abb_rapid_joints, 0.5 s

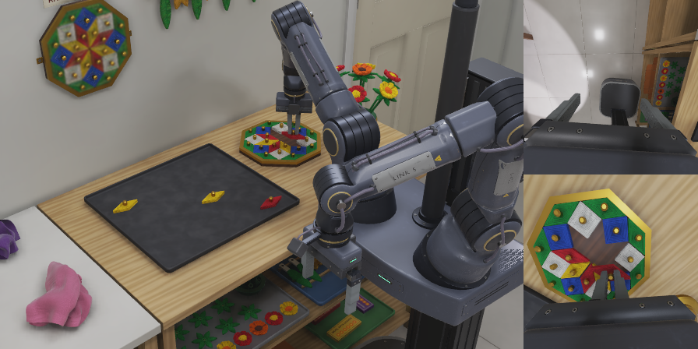R joints 100 37 -21 84 29 46 -2, -124 -650 69, 0 -1 -100, -76 65 0, 11. L joints -16 20 3 102 -22 66 29, 422 140 280, 0 0 -100, 0 -100 0, 110. Torso joints 532. Base. Camera 1110 868 1189, -49 -67 -55, -81 59 0
T_ROB_R: MoveAbsJ [99.8,36.7,-20.6,83.8,29.4,45.8,-1.8], vmax, fine, tool0;
T_ROB_R: g_MoveTo 11.0;
T_ROB_L: MoveAbsJ [-16.0,20.4,2.7,102.2,-21.9,65.7,29.1], vmax, fine, tool0;
T_ROB_L: g_MoveTo 110.0;
Set_torso [532.3];
Set_base [0.0,0.0,0.0];

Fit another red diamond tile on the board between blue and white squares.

T_ROB_R: MoveAbsJ [99.9,37.7,-20.3,83.7,29.7,44.9,-2.1], vmax, fine, tool0;
T_ROB_R: g_MoveTo 7.1;
